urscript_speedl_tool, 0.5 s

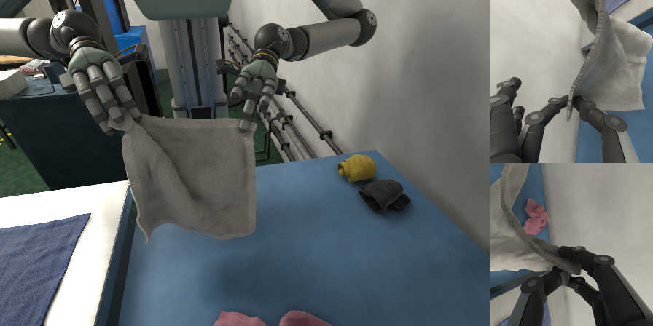R -198 185 349, 52 38 -77, 4 -90 -43, 0, tips 0 -1 142, 23 -8 141, 0 15 150, -23 -10 141. L -6 229 396, -26 39 -88, -14 89 44, 0, tips 0 11 146, 23 -77 145, 0 -6 148, -23 -78 145. Base. Camera 1378, -1 62 78, 100 2 0

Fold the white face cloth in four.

speedl(in_tool([-0.024, -0.057, -0.001, -0.03, -0.18, -0.28]), a=5) # right
rq_move(255) # right
set_thumb([0.000, 0.000, 0.000]) # right
set_index([0.000, 0.000, 0.000]) # right
set_middle([0.000, 0.000, 0.000]) # right
set_ring([0.000, 0.000, 0.000]) # right
speedl(in_tool([-0.008, -0.016, -0.011, 0.06, -0.21, 0.36]), a=5) # left
rq_move(254) # left
set_thumb([0.000, 0.000, 0.000]) # left
set_index([0.000, 0.000, 0.000]) # left
set_middle([0.000, 0.000, 0.000]) # left
set_ring([0.000, 0.000, 0.000]) # left
set_base([0.000, 0.000, 0.000])
